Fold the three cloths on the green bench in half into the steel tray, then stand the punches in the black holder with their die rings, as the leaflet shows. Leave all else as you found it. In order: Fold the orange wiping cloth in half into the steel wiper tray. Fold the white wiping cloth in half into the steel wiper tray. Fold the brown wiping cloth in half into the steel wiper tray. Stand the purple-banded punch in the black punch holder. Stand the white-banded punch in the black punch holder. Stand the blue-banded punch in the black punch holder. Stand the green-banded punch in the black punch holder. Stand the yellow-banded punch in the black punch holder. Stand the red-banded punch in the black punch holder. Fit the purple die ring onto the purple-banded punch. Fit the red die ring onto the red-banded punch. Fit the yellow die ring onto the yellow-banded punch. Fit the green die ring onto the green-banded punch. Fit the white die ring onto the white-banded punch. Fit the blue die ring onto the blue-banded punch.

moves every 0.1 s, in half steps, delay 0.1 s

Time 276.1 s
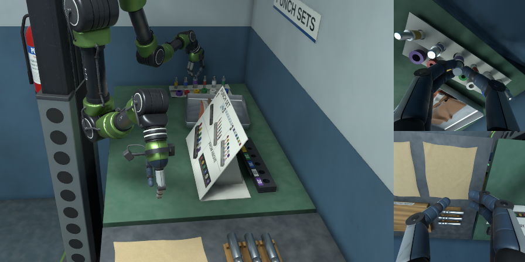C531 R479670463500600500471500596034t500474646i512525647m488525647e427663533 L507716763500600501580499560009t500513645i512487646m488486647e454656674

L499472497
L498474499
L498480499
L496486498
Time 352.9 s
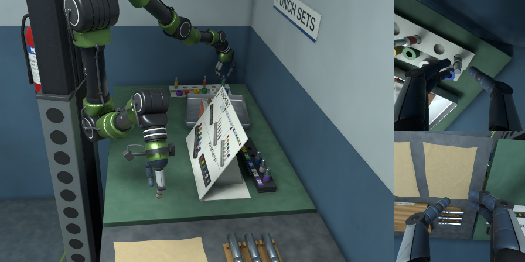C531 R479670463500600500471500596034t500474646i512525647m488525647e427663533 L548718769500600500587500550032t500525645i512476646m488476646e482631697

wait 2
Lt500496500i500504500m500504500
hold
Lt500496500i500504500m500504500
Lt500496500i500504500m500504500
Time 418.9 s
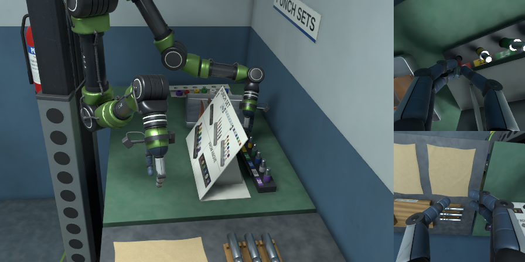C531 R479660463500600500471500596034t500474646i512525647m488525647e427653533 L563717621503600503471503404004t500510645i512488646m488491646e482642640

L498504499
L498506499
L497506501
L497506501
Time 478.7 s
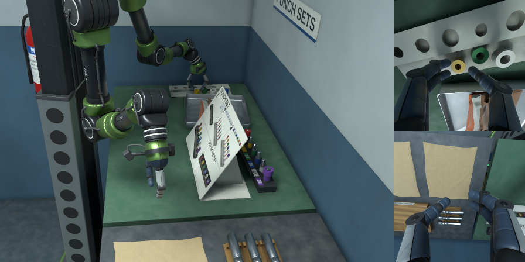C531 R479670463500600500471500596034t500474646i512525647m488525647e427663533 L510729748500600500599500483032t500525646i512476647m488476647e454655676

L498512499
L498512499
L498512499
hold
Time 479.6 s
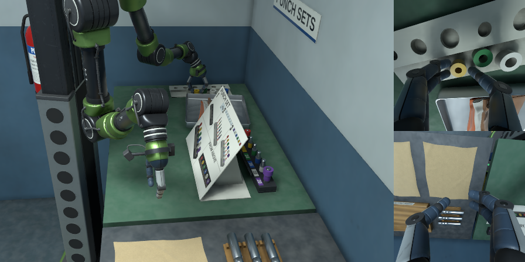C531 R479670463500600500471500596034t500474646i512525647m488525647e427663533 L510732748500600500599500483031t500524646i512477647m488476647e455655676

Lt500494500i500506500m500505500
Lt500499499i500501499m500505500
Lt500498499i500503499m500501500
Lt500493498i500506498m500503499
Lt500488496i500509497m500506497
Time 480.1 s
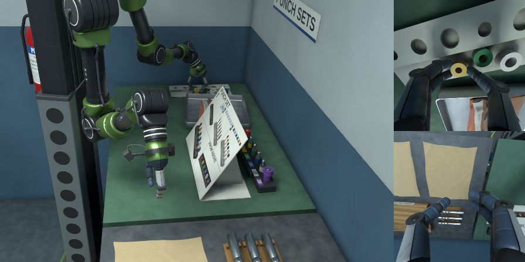C531 R479670463500600500471500596034t500474646i512525647m488525647e427663533 L510732748500600500599500483024t500521646i512480647m488481647e455655676

Lt500490497m500506498
hold
Lm500506498
Lt500491497m500507498
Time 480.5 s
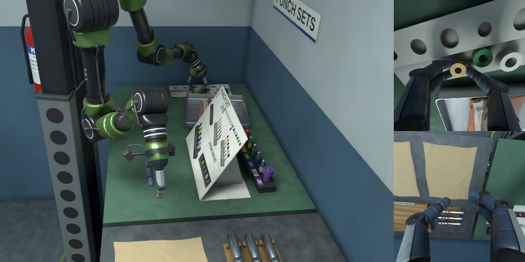C531 R479670463500600500471500596034t500474646i512525647m488525647e427663533 L510733748500600500599500483021t500519645i512480647m488481646e455655676

hold
Lt500490497
Li500509498
Li500510497
hold
Lm500508498
L498490499t500489496m500508497
L498484499
L498476499i500511497
L498472499
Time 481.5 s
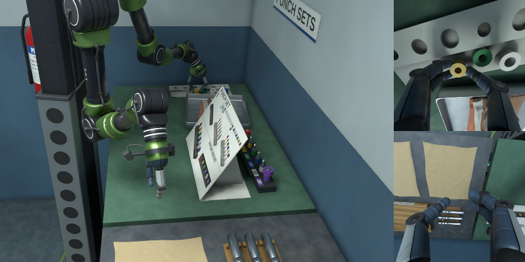C531 R479670463500600500471500596034t500474646i512525647m488525647e427663533 L510732748500600500599500483021t500519645i512480647m488481646e454655676

L498468499m500509497
L498466499t500488496i500511496
L497470496
L496474498
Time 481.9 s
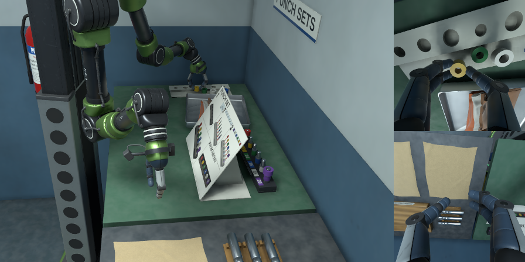C531 R479670463500600500471500596034t500474646i512525647m488525647e427663533 L510727748500600500599500483021t500519645i512480647m488481646e454656675

L498482499
hold
hold
L498496499
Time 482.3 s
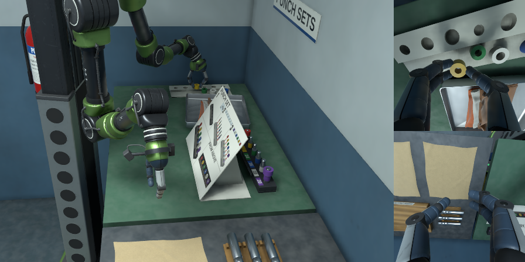C531 R479670463500600500471500596034t500474646i512525647m488525647e427663533 L510724748500600500599500483021t500519645i512481647m488481646e454656675

hold
hold
L499488493500502500500
L504476484498504499500
L509462473498508499500
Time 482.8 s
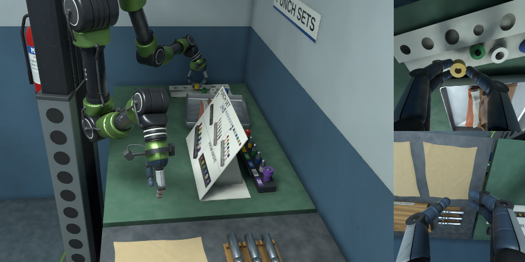C531 R479670463500600500471500596034t500474646i512525647m488525647e427663533 L510723748500600500598500483021t500519645i512481647m488481646e454656675

L514456467498510499500
L520456461500514500500
L524460456500518500500
L531464451500522500500
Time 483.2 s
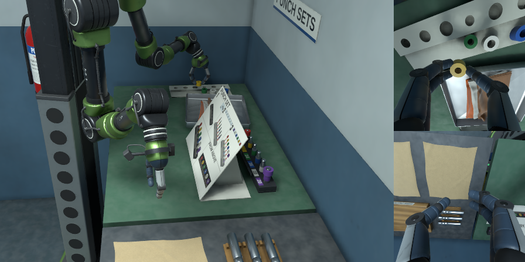C531 R479670463500600500471500596034t500474646i512525647m488525647e427663533 L512717743500600500597500477021t500519645i512481647m488481646e453657672

L538466447500524500500
L547468443500526500500
L554470437498528499500
L558472433498530499500
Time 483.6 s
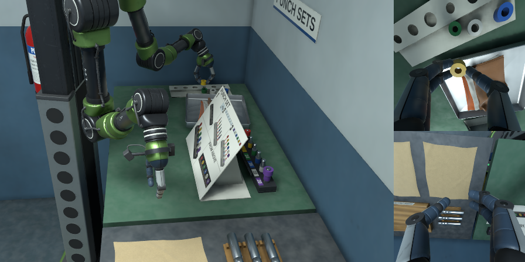C531 R479670463500600500471500596034t500474646i512525647m488525647e427663533 L519712734500600500593500464021t500519645i512481647m488481646e455658669

L560474429498530499500
L562476426500532500500
L561478423500532500500
L561480419500534500500
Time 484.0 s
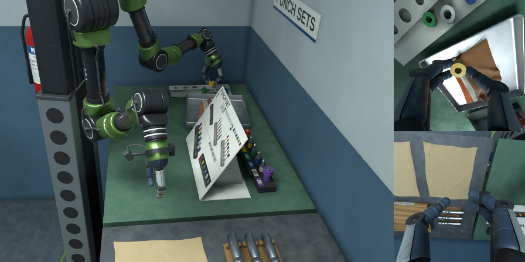C531 R479670463500600500471500596034t500474646i512525647m488525647e427663533 L529708723500600500585500448021t500519645i512481647m488481646e458658667

L560482416498536499500
L560484412498536499500
L561484410498536499500
L560486407500536500500
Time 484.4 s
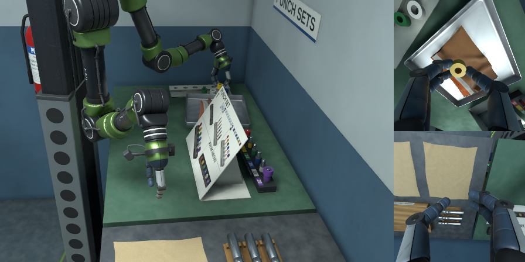C531 R479670463500600500471500596034t500474646i512525647m488525647e427663533 L539705710500600500574500432021t500519645i512481647m488481646e462657665

L559486404500538500500
L556490403500538500500
L554492402498538499500
L550494400498538499500
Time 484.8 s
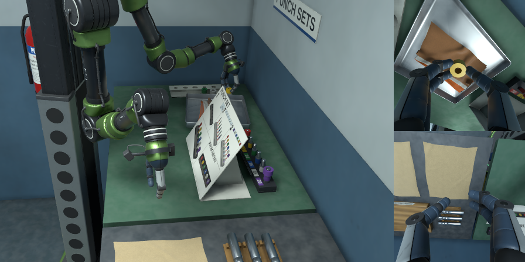C531 R479670463500600500471500596034t500474646i512525647m488525647e427663533 L549704694499600500558501418021t500519645i512481647m488481646e467656662

L547494398498538499500
L541496395498538499500
L538498394500538500500
L532498391500536500500
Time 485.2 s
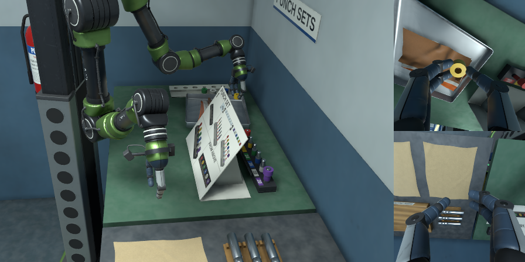C531 R479670463500600500471500596034t500474646i512525647m488525647e427663533 L557703678500600500539500408021t500519645i512481647m488481646e472655658

L530498392500536500500
L525496392498536499500
L523496393498536499500
L517498394498534499500
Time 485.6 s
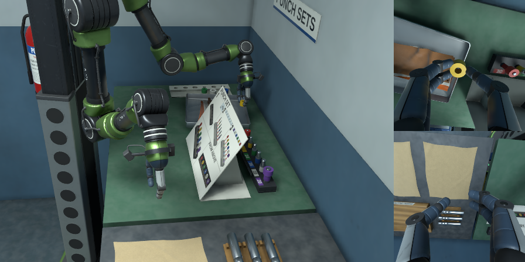C531 R479670463500600500471500596034t500474646i512525647m488525647e427663533 L562703660499600500519500402021t500519645i512481647m488481646e476654654

L512498396498532499500
L508500399498530499500
L506500400500528500500
L502502403500528500500
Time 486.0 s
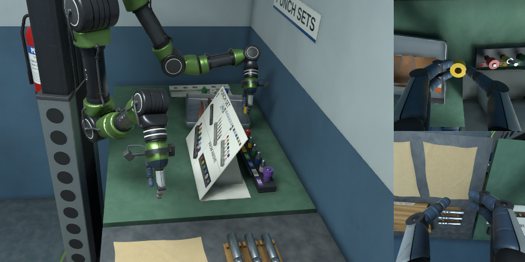C531 R479670463500600500471500596034t500474646i512525647m488525647e427663533 L565703643500600500502500400021t500519645i512481647m488481646e479653649

L498502405500528500500
L495504408498526499500
L495506412498524499500
L495508417498522499500
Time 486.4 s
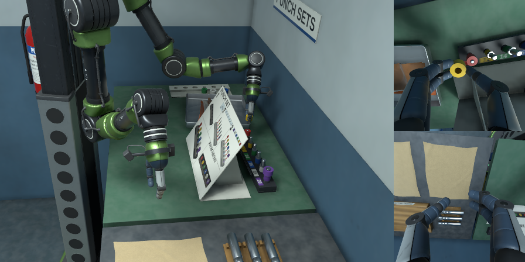C531 R479670463500600500471500596034t500474646i512525647m488525647e427663533 L565704628500600500486500401021t500519645i512481647m488481646e481653643

L498508423500522500500
L499508430500520500500
L501510436500518500500
L502516443498514499500
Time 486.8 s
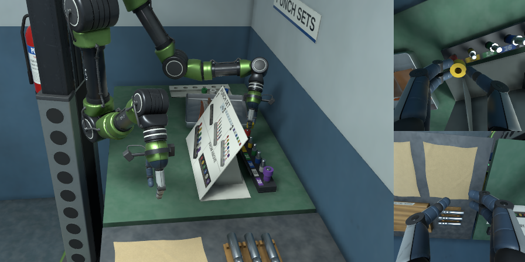C531 R479670463500600500471500596034t500474646i512525647m488525647e427663533 L565706615500600500474500403021t500519645i512481647m488481646e483651639

L503522450498512499500
L503518463
hold
L497504492500502500500
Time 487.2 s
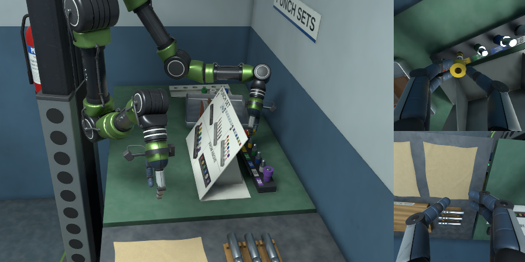C531 R479670463500600500471500596034t500474646i512525647m488525647e427663533 L566709608500600500468500405021t500519645i512481647m488481646e485650636

hold
hold
hold
Lt500489497
hold
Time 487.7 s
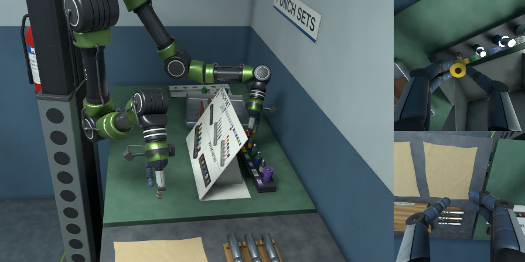C531 R479670463500600500471500596034t500474646i512525647m488525647e427663533 L566710607500600500468500405021t500519645i512481647m488481646e486650635

L499498502
hold
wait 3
L498500504
L498504504
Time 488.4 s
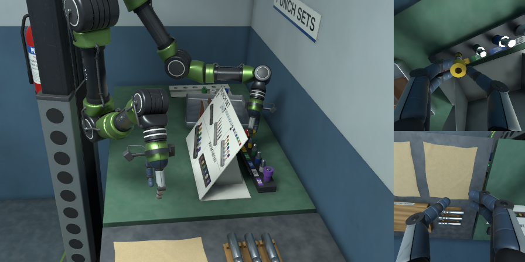C531 R479670463500600500471500596034t500474646i512525647m488525647e427663533 L566710607500600500468500405021t500519646i512481647m488481646e486650635

L498506504
L498508504
L498506504
L499506502
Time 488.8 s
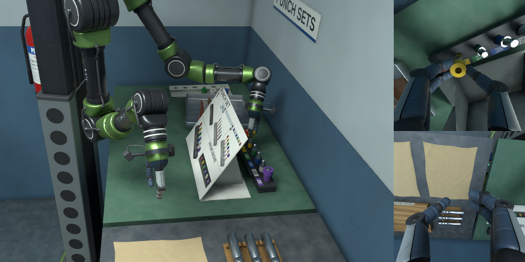C531 R479670463500600500471500596034t500474646i512525647m488525647e427663533 L566711607500600500468500405021t500519646i512481647m488481646e486650635

L497506501
L497506501
L497506501
L497506501
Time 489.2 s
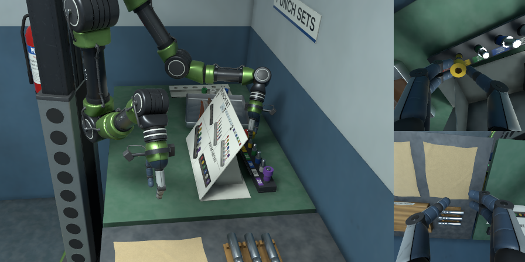C531 R479670463500600500471500596034t500474646i512525647m488525647e427663533 L566712608500600500468500405021t500519646i512481647m488481646e486650635

L497506501
L497506501
L499506502
L499506502
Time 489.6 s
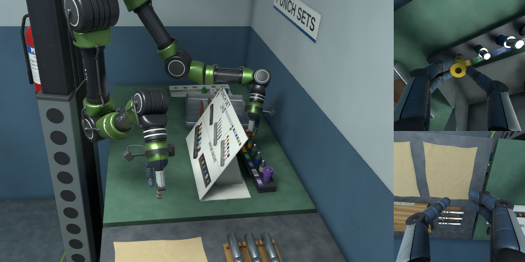C531 R479670463500600500471500596034t500474646i512525647m488525647e427663533 L566714608500600500468500405021t500519646i512481647m488481646e486650635

L499506502
L497506501
L497506501
L497506501
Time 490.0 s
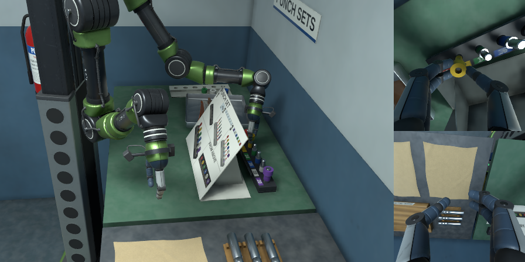C531 R479670463500600500471500596034t500474646i512525647m488525647e427663533 L566715608500600500468500405021t500519646i512481647m488481646e486649635

L497506501
L497506501
L500506500
L499506502
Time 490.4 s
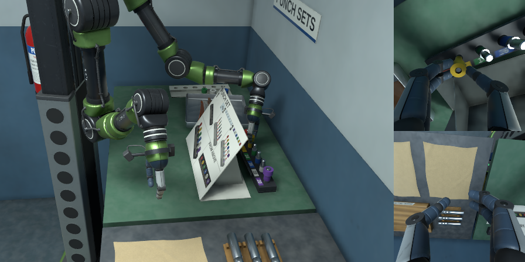C531 R479670463500600500471500596034t500474646i512525647m488525647e427663533 L566716608500600500468500405021t500519646i512481647m488481646e486649635

L497506501
L497506501
L497506501
L497506501
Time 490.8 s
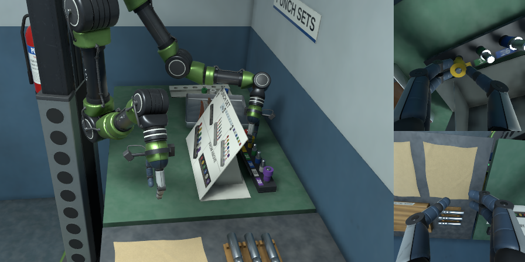C531 R479670463500600500471500596034t500474646i512525647m488525647e427663533 L566718608500600500468500405021t500519646i512481647m488481646e487649635

L497506501
L497508501
L499498502
hold
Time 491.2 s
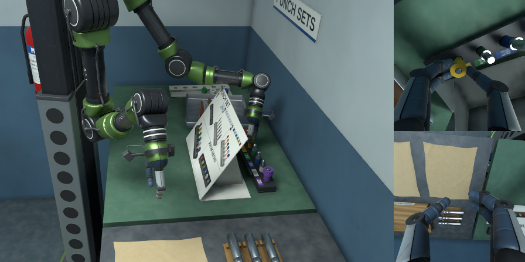C531 R479670463500600500471500596034t500474646i512525647m488525647e427663533 L566718607500600500468500405021t500519646i512481646m488482646e487649635

hold
hold
L497498501
hold
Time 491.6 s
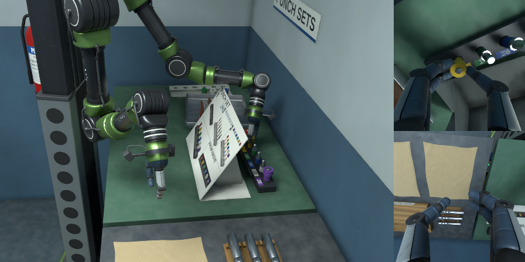C531 R479670463500600500471500596034t500474646i512525647m488525647e427663533 L566718608500600500468500405021t500519646i512481646m488482646e487649635

Lt500493498i500506499m500505499
Lt500499500i500501500m500501500
Lt500501500i500499500m500499500
Lt500503500i500498500m500498500
Lt500504500i500497500m500496500
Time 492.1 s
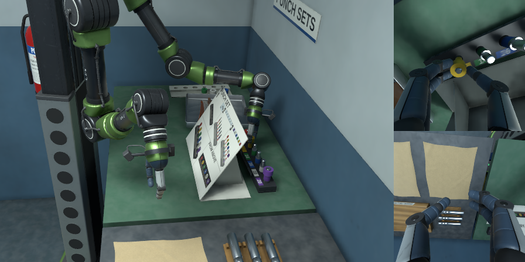C531 R479670463500600500471500596034t500474646i512525647m488525647e427663533 L566718608500600500468500405024t500521646i512479647m488480647e487649635

Li500497500
Lt500503500
hold
hold
Lt500500499
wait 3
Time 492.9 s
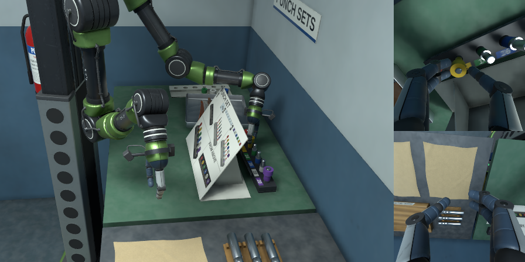C531 R479670463500600500471500596034t500474646i512525647m488525647e427663533 L566718608500600500468500405031t500525645i512476647m488477647e487649635

hold
L497492501
L497486501
L497478501
L497472501
L497470501
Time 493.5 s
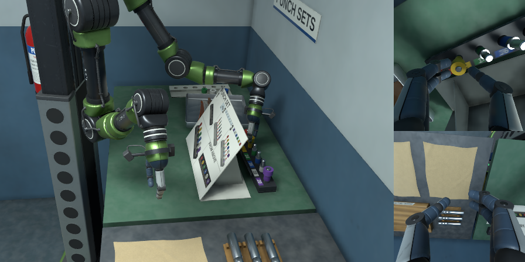C531 R479670463500600500471500596034t500474646i512525647m488525647e427663533 L566716608500600500468500405032t500525645i512476647m488477647e486649635

L499468502
L497472501
L497474501
hold
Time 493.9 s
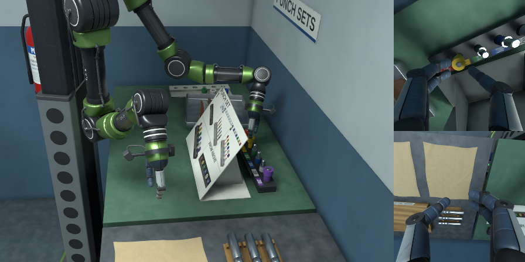C531 R479670463500600500471500596034t500474646i512525647m488525647e427663533 L566711608500600500468500405032t500525645i512476647m488477647e486650635

hold
hold
hold
L497494519500496500500t500501500i500498499m500498500
L495490536500494500500
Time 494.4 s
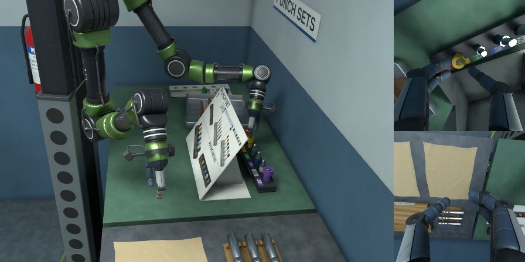C531 R479670463500600500471500596034t500474646i512525647m488525647e427663533 L566710608500600500468500405032t500525645i512476647m488477647e486650635

L495486551500490500500i500499500
L494484557500488500500
L495486564500486500500
L495486569500486500500
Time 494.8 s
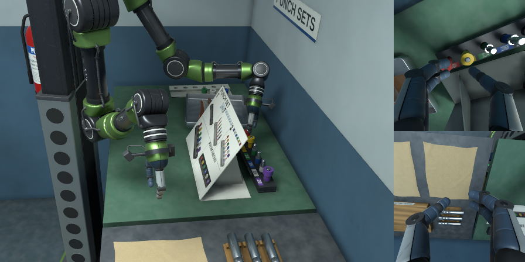C531 R479670463500600500471500596034t500474646i512525647m488525647e427663533 L565708614500600500472500404034t500526645i512475647m488475647e484651638

L495488572500482500500
L495488573500478500500
L495490578500474500500
L495490580500470500500
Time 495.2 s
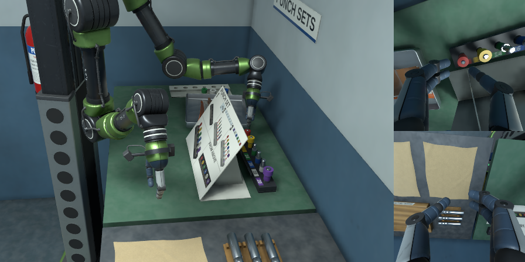C531 R479670463500600500471500596034t500474646i512525647m488525647e427663533 L565706625500600500482500402034t500526645i512475647m488475647e482652642

L496492583500468500500
L496492583500468500500
L494494582501466498500
L491496580503466499500
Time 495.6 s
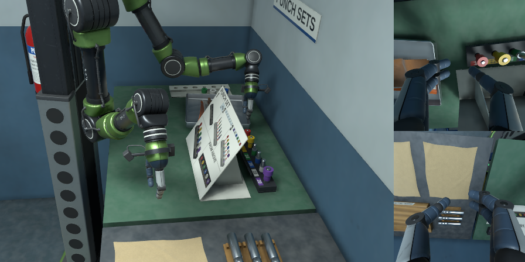C531 R479670463500600500471500596034t500474646i512525647m488525647e427663533 L564705638500600499499499400034t500526645i512475647m488475647e479654647

L487498579502464501500
L483498579500464500500
L481500578500464500500
L481500578500462500500
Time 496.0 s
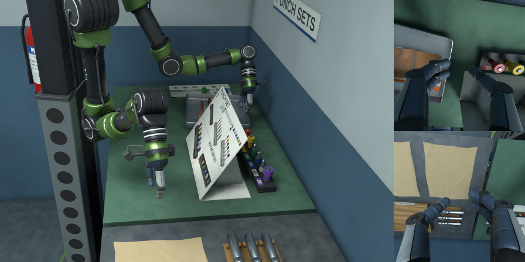C531 R479670463500600500471500596034t500474646i512525647m488525647e427663533 L563704651500600500518500402034t500526645i512475647m488475647e475655650

L479500577502462501500
L478500576502460501500
L475500577501460498500
L473502576501460498500
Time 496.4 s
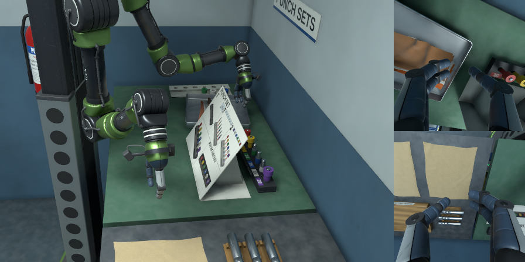C531 R479670463500600500471500596034t500474646i512525647m488525647e427663533 L560705664499600500539500408034t500526645i512475647m488475647e472656653

L471504575501460498500
L471504575500460500500
L469502574500460500500
L469502576502458501500
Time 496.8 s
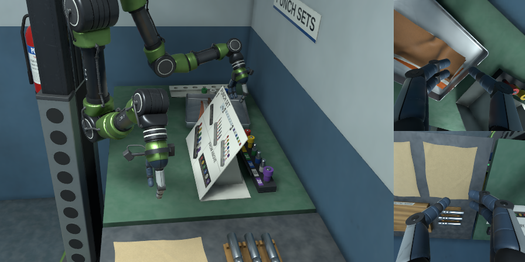C531 R479670463500600500471500596034t500474646i512525647m488525647e427663533 L556705676500600499559499419034t500526645i512475647m488475647e467658655

L467504575502458501500
L468504578502458501500
L466504577500458500500
L466504577501460498500
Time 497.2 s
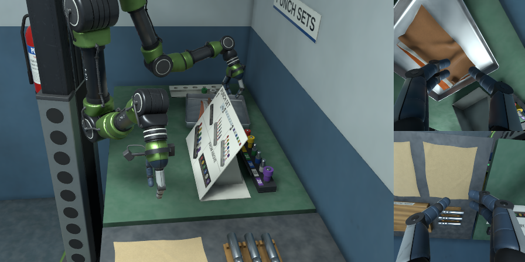C531 R479670463500600500471500596034t500474646i512525647m488525647e427663533 L551706689500600499576500435034t500526645i512475647m488475647e463658657

L465506574501460498500
L463506573502460501500
L461506572502460501500
L461508572502460501500
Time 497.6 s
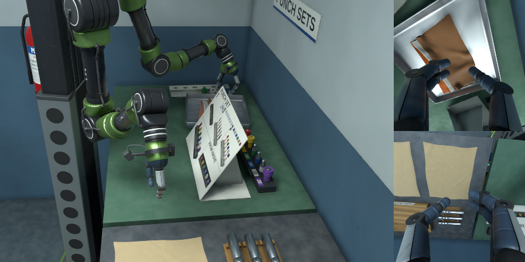C531 R479670463500600500471500596034t500474646i512525647m488525647e427663533 L546707701500600499589500454034t500526645i512475647m488475647e460659659

L461508570500460500500
L460510567500460500500
L460510567500462500500
L460512567502462501500
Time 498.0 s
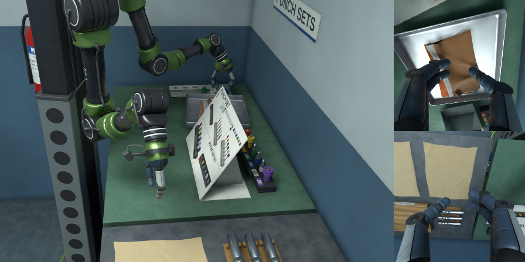C531 R479670463500600500471500596034t500474646i512525647m488525647e427663533 L540709713500600499597500475034t500526645i512475647m488475647e458659660

L462512566503464499500
L462514566503464499500
L462514566502466501500
L463516564500466500500
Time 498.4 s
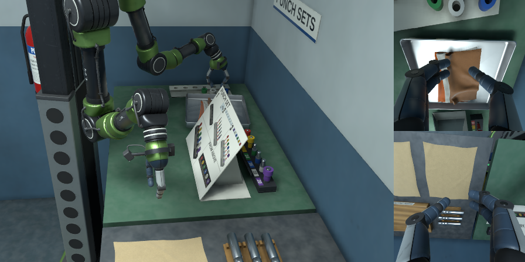C531 R479670463500600500471500596034t500474646i512525647m488525647e427663533 L534711724500600500600500496034t500526645i512475647m488475647e456659662

L466514563500468500500
L467516562500468500500
L469516563502470501500
L469520563502472501500
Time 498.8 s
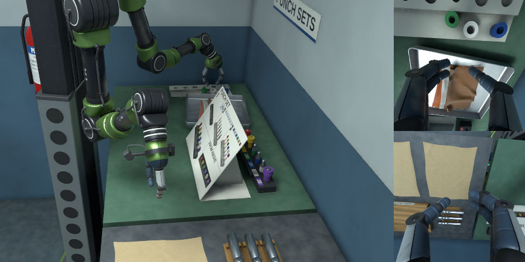C531 R479670463500600500471500596034t500474646i512525647m488525647e427663533 L528713734500600499599500514034t500526645i512475647m488475647e456658665

L470522563503474499500
L470526563501478498500
L474530561500478500500
L477532555502480501500
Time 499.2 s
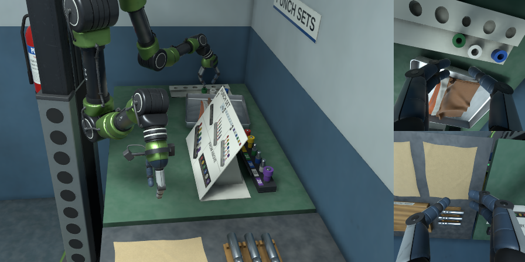C531 R479670463500600500471500596034t500474646i512525647m488525647e427663533 L524717744500600500596500529034t500526645i512475647m488475647e457657669

L482534545502484501500
L488536532502488501500
L493526519
hold
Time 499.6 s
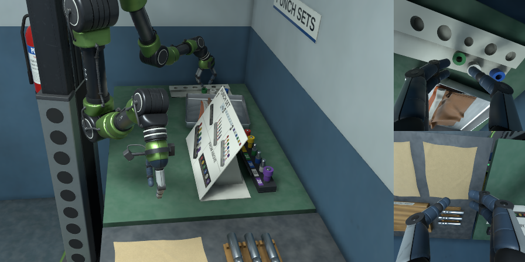C531 R479670463500600500471500596034t500474646i512525647m488525647e427663533 L521723753500600500593500538034t500526645i512475647m488475647e458655674

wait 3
L498498499
hold
L498502499
L498506499
